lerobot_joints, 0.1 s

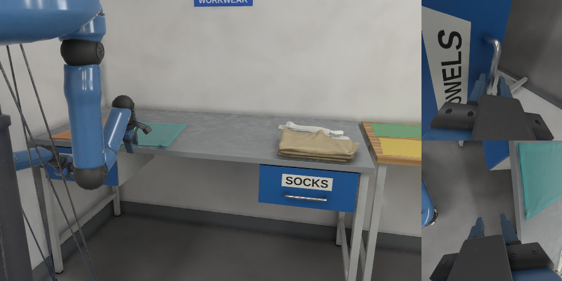R joints -5 -10 135 6 -95 -85, 445 -162 839, 49 14 -86, 87 0 50, 38. L joints -2 -3 83 -2 -35 -87, 564 206 629, 71 0 -71, -71 0 -71, 29. Torso joints 577. Base. Camera -899 -855 1319, 92 25 -30, 26 -97 0
{"right_j1.pos": -4.9, "right_j2.pos": -9.8, "right_j3.pos": 135.1, "right_j4.pos": 5.6, "right_j5.pos": -94.8, "right_j6.pos": -85.4, "right_grip.pos": 41, "left_j1.pos": -1.8, "left_j2.pos": -2.8, "left_j3.pos": 83.1, "left_j4.pos": -2.3, "left_j5.pos": -35.2, "left_j6.pos": -86.7, "left_grip.pos": 31, "t1.pos": 577.1, "forward.pos": 0.0, "left.pos": 0.0, "turn_left.pos": 0.0}

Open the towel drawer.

{"right_j1.pos": -4.9, "right_j2.pos": -9.8, "right_j3.pos": 135.1, "right_j4.pos": 5.6, "right_j5.pos": -94.7, "right_j6.pos": -85.4, "right_grip.pos": 41, "left_j1.pos": -1.8, "left_j2.pos": -2.7, "left_j3.pos": 82.9, "left_j4.pos": -2.3, "left_j5.pos": -35.2, "left_j6.pos": -86.7, "left_grip.pos": 21, "t1.pos": 577.1, "forward.pos": 0.2, "left.pos": -0.1, "turn_left.pos": 0.0}
